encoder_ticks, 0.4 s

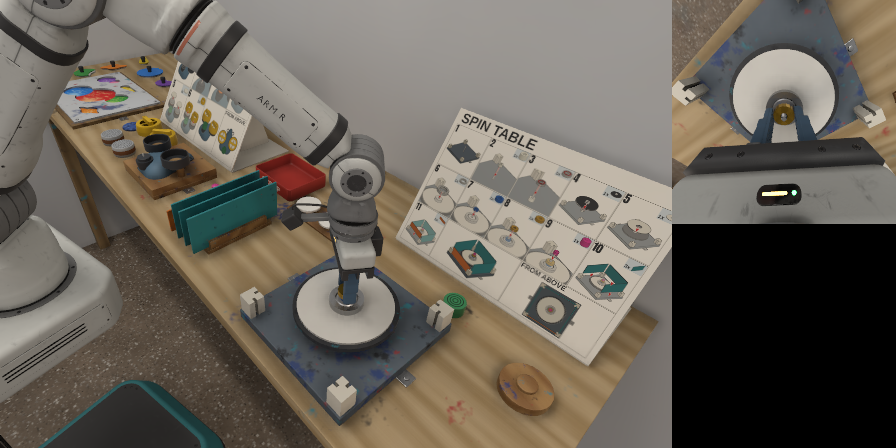R joints 58 33 97 0 50 167, 355 -472 940, 0 0 -100, 70 71 0, 29. Torso joints 490. Base. Camera -61 -725 1443, 66 44 -61, 58 -81 4
2708,2427,3152,2047,2617,3944,29,490,0,0,2048

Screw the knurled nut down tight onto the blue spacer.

2708,2426,3154,2047,2616,3949,44,490,0,0,2048
